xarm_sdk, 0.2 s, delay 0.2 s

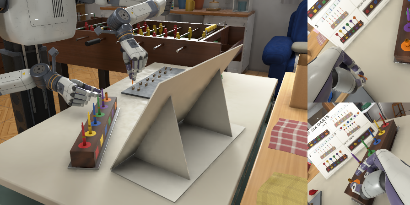R 400 -26 80, 62 73 -28, 76 -65 0, 8, tips 15 30 124, 15 64 126, 6 44 74, -10 40 66, -22 39 59. L 421 135 101, 0 0 -100, -98 19 0, 0, tips 15 -37 124, 16 -53 126, 7 -45 64, -10 -42 58, -22 -41 52. Base. Camera 1149 -628 448, -58 71 -40, 77 63 0
right.set_servo_cartesian([400.0, -26.3, 80.2, 179.2, -73.9, 50.3])
right.set_gripper_position(71)
right.move_thumb(15.1, 30.5, 124.1)
right.move_index(15.2, 63.6, 125.6)
right.move_middle(6.4, 43.5, 74.1)
right.move_ring(-10.1, 39.9, 66.0)
right.move_little(-21.7, 38.8, 59.5)
left.set_servo_cartesian([420.8, 134.6, 101.4, 179.9, -0.3, -101.1])
left.set_gripper_position(0)
left.move_thumb(15.0, -36.5, 124.0)
left.move_index(16.4, -52.6, 125.7)
left.move_middle(6.6, -44.9, 64.0)
left.move_ring(-10.5, -41.8, 57.6)
left.move_little(-21.8, -41.3, 52.0)
base.move(0.0, 0.0, 0.0)

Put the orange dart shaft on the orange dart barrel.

right.set_servo_cartesian([400.0, -26.4, 80.3, 179.2, -73.9, 50.4])
right.set_gripper_position(67)
right.move_thumb(15.1, 30.4, 124.1)
right.move_index(15.5, 63.0, 125.7)
right.move_middle(6.3, 43.3, 73.6)
right.move_ring(-10.1, 39.9, 65.9)
right.move_little(-21.2, 39.3, 59.1)
left.set_servo_cartesian([419.6, 71.8, 109.1, 180.2, 0.1, -83.3])
left.move_thumb(15.9, -43.0, 121.7)
left.move_index(17.6, -45.5, 122.7)
left.move_middle(6.6, -44.9, 63.9)
left.move_ring(-10.6, -42.0, 57.5)
left.move_little(-21.1, -40.4, 52.5)
